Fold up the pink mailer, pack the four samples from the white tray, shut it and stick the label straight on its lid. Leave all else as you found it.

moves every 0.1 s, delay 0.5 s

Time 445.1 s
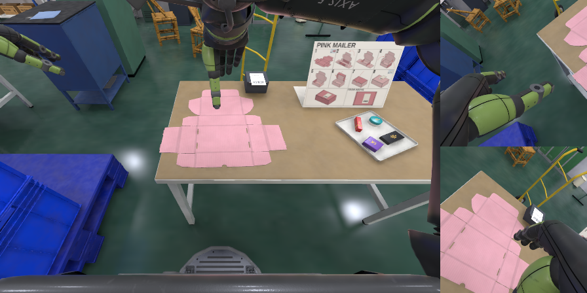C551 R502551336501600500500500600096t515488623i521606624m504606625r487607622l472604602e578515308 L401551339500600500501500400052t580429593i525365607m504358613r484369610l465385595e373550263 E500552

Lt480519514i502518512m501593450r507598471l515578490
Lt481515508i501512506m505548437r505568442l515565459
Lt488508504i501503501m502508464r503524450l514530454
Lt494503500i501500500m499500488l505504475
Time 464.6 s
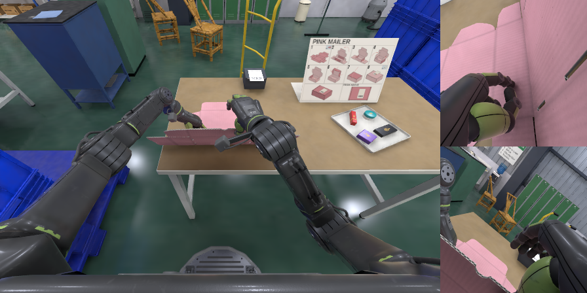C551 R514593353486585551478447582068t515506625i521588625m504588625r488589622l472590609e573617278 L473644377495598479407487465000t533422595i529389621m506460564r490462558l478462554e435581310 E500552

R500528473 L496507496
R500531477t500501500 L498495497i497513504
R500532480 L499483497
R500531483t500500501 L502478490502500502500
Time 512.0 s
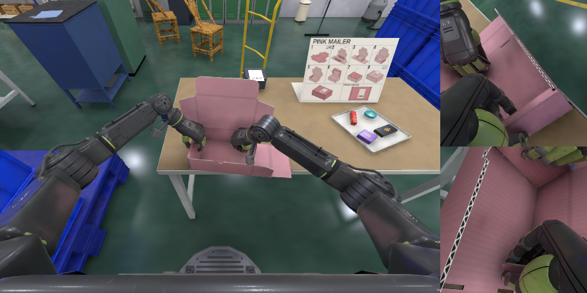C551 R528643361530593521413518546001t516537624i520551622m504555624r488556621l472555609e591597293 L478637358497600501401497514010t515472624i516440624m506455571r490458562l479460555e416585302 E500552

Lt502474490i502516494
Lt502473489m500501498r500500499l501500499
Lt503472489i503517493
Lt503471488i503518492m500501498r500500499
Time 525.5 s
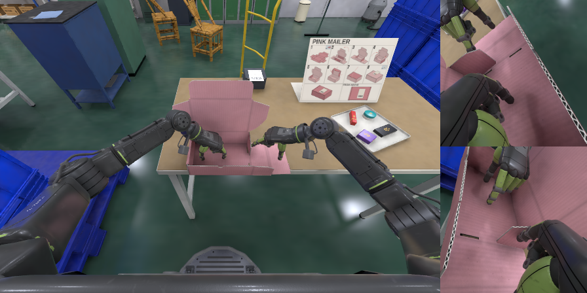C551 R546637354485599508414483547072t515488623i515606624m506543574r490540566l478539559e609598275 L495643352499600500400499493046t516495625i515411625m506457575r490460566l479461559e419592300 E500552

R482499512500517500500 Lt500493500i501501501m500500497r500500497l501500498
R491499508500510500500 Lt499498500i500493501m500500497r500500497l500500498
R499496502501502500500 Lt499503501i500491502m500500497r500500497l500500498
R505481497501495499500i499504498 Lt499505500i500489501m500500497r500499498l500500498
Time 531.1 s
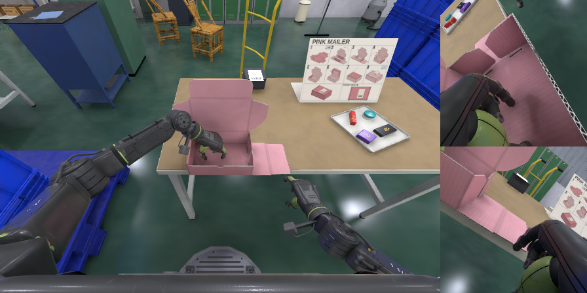C551 R563645316491590542497458591042t515507625i515585626m506544573r490540566l479539559e619596219 L496643352499600500400499493034t515486624i515417625m506456572r490459564l479461558e420592300 E500552

R498513512e494511509
R499504520e499508517
R499500523e500506521
R499496522500500501500e502503520
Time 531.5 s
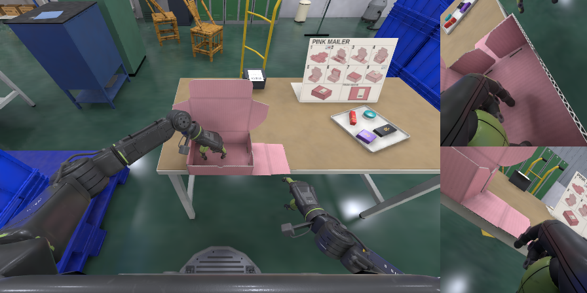C551 R562650317491591542497458591054t515500625i515593625m506543574r490540566l478539560e616599218 L496643352499600500400499493034t515486624i515417625m506456572r490459564l479461558e420592300 E500552

R498483515500501503500e508496516
R497470509499501505500
R495463508498501508500i500505499
R493462511498502510500i500508499
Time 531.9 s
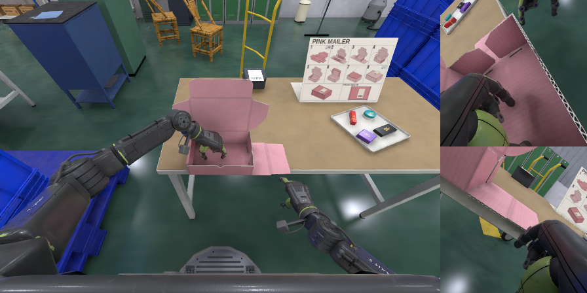C551 R562656321491590542497458591054t515500624i515594625m506544574r490540566l478539560e613603221 L496643353499600500400499493034t515486624i515417625m506456572r490459564l479461558e419592300 E500552

R489464512498502511500i499508499
R485467512498502512500i499507499
R481471511499503510500
R477474510500503508500i500503499
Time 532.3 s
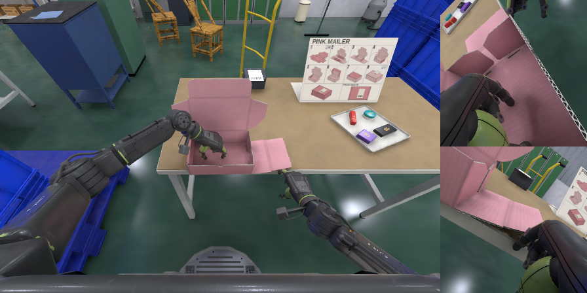C551 R561650328488590541500459591051t515500624i515587626m506544574r490540566l478539560e616602228 L495643353499600500400499493036t515487624i515416625m506456572r490459564l479461558e419592300 E500552

R474479508500503505500
R473484507501503501500i501500499e479521519
R471490507502504496500
R471494506502505491500i501499500
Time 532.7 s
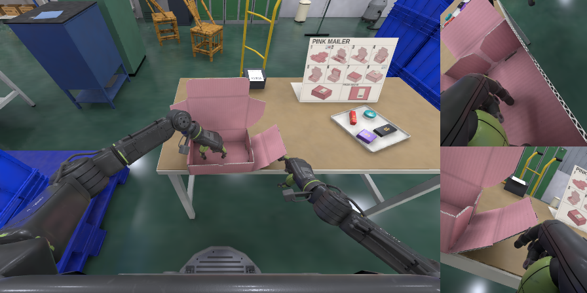C551 R556633333473588539511462592055t515500624i514595626m506544574r490540566l478539560e618600236 L495643353499600501400499493039t514489624i515414625m506456572r490459564l479461558e419592300 E500552

R475498505500506490500i501498501
R479501505498507490500
R481502505497507491500i500498501
R483501505498506492500i500498500
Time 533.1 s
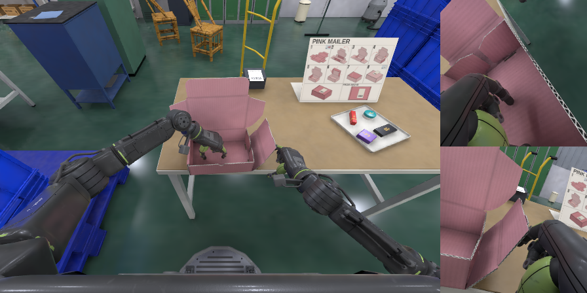C551 R546626336470586541517462591056t515500624i514597625m506544574r490540566l478539560e612607242 L495643353499600500400499493039t515489624i515414625m506456572r490459564l479461558e419592300 E500552

R490500503499504495500
Ri500499500
hold
hold
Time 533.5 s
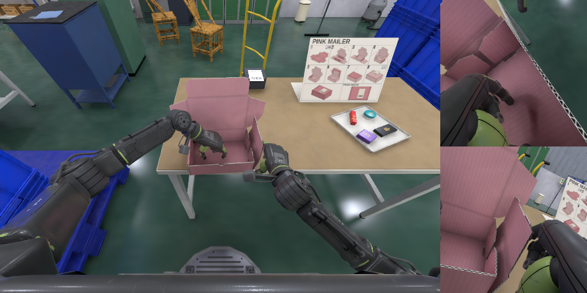C551 R536625338487589543521459589055t515500625i515595625m506544574r490540566l478539560e592620252 L496643353499600500400499493039t515489624i515414625m506456572r490459564l479461558e420592300 E500552

R496500505500497500500
R493501510500493500500
R493501512500492500500
R493501511499492500500
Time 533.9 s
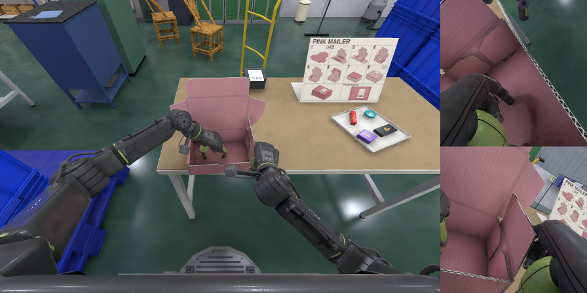C551 R533625339495590543523459589054t515500624i515593625m506544574r490540566l478539560e587622255 L496643352499600500400499493039t515489624i515413625m506456572r490459564l479461558e420592300 E500552

R493502508498493500500
R494503504496495500500
R494504501495495500500i504500501
R494505501494495500500e506494509
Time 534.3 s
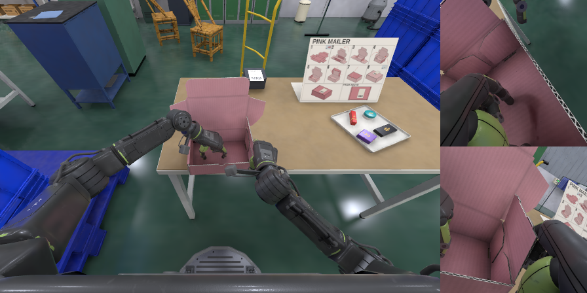C551 R531626342492590542517459590054t515500624i514593625m506543574r490540566l478539560e588620257 L496643353499600500400499493039t515489624i515413625m506456572r490459564l479461558e420592300 E500552

R495507503489495500500i505499502e503493516
R496509505484496500500i506497502
R494508504483497495500
R491508501485498490500i507492502
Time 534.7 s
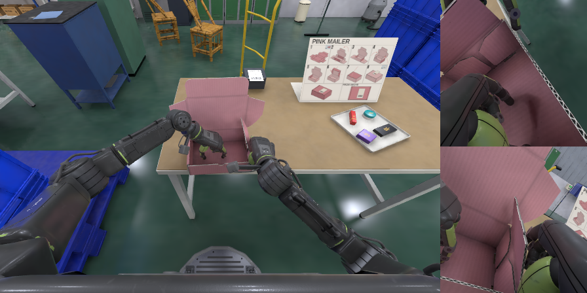C551 R530626345490591539511462592054t515499624i512594625m506544574r490540566l478539560e589619260 L495643353499600501400499493040t514490624i514414625m506456572r490459564l479461558e419592300 E500552

R489511500485498488500i507491502
R488512500484497487500i507489502
R489514500484498487500i507487502
R492515499484499487500i506485503
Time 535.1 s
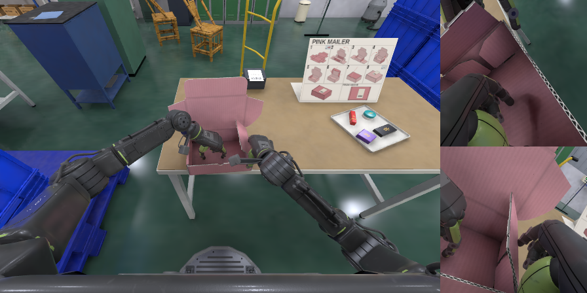C551 R529627346488595527506473596057t515499624i512600624m506544574r490540566l478539560e590617266 L495643353499600501400499493041t514491624i514415625m506456572r490459564l479461558e419592300 E500552

R493519498482500487500i507485503
R493522497481500487500i508483503
R497524497481500488500i510481504
R500526497482500491500i511478504
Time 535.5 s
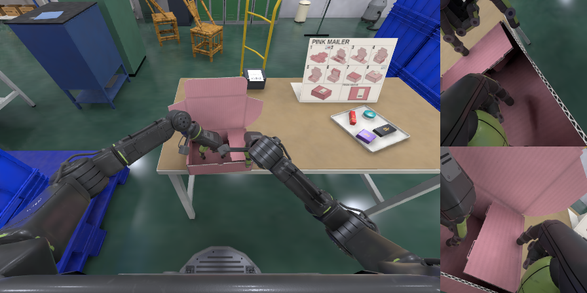C551 R527627347506599510503490599058t515499624i514601624m506544574r490540566l478539560e580614281 L495643353499600501400499493041t514491624i514414625m506456572r490459564l479461558e420592300 E500552

R502527497484499495500i511477504
Ri512475504
R501502503500500500500i512475504 L501502503500500500500
Ri513474504
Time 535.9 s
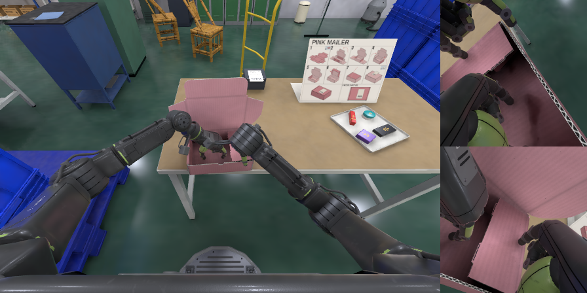C551 R526626347522598499506499600058t515499624i511602623m506544574r490540566l478539560e573611289 L495644353499600501400499493041t512491624i514413625m506456572r490459564l479461558e420592301 E500552

Ri506482501 Lr500500501
R500503497494500501500i503494500
Ri501501500 L498502498
R501502497i499505500
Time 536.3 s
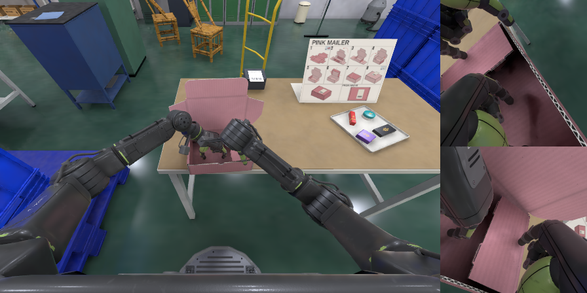C551 R526626348530595495507502600058t515500624i511601623m506544574r490540566l478539560e570609292 L496644353499600501400499493041t512490624i514413625m506456572r490459564l479461558e420592302 E500552

Ri498508500
Ri498511500
Ri497513499
Ri497514499
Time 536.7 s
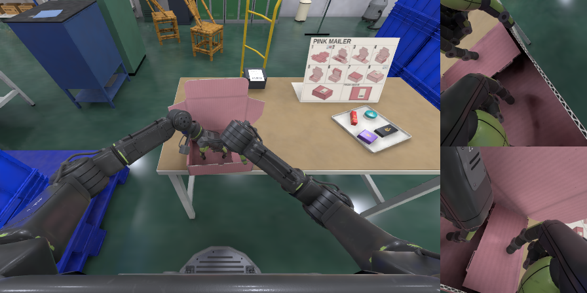C551 R526625347530595497508501600046t515499624i524577627m506544574r490540566l478539560e570609290 L496643352499600501400499493043t516493624i516413625m506456572r490459565l479461558e420592299 E500552

Rt500498500i496513498
R502501498t500496500i496514498
R502501497t500497500i497511498 L499504499
R502500496i496508498 L499505499
